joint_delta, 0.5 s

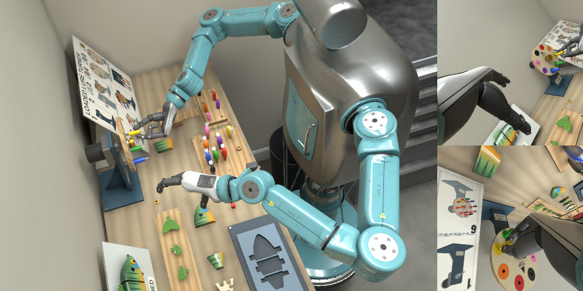R joints 70 48 -79 111 20 -40 -69, 609 -153 173, 100 0 0, 0 71 -71, 1, tips 15 36 125, 16 59 125, 6 45 63. L joints 83 67 -73 124 47 -39 44, 534 186 265, 45 -25 -86, -74 43 -52, 96, tips 15 12 123, 21 -106 124, 4 -106 125. Torso joints 332. Base. Camera 550 783 1182, -13 -61 -78, -95 29 -8

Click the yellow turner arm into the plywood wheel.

R501500500498502502498499t502515495i503487495m500500500 L500499500499501500499500
